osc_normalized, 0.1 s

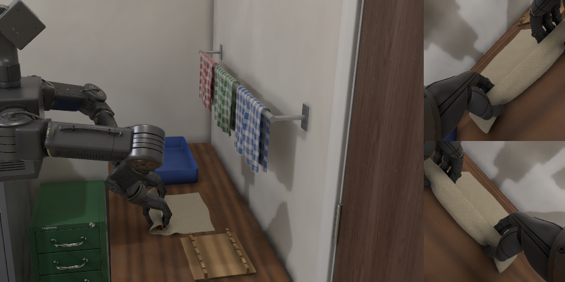R 440 -28 13, 9 1 -100, 99 5 9, 21, tips 13 24 104, 18 58 105, 4 58 105, -11 54 103, -24 55 92. L 457 134 13, 9 -2 -100, -98 19 -9, 22, tips 13 -24 104, 18 -59 105, 3 -59 105, -11 -54 103, -23 -55 92. Base. Camera 205 -1436 781, 26 91 -33, 96 -27 2

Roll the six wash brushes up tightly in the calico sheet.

[0.000, 0.000, 0.000, 0.000, 0.000, 0.000, 0.48, 0.000, 0.000, 0.000, 0.000, 0.000, 0.000, 0.000, 0.000, 0.000, 0.000, 0.000, 0.000, 0.000, 0.000, 0.000, 0.000, 0.000, 0.000, 0.000, 0.000, 0.000, 0.46, 0.000, 0.000, 0.000, 0.000, 0.000, 0.000, 0.000, 0.000, 0.000, 0.000, 0.000, 0.000, 0.000, 0.000, 0.000, 0.000, 0.000, 0.000]
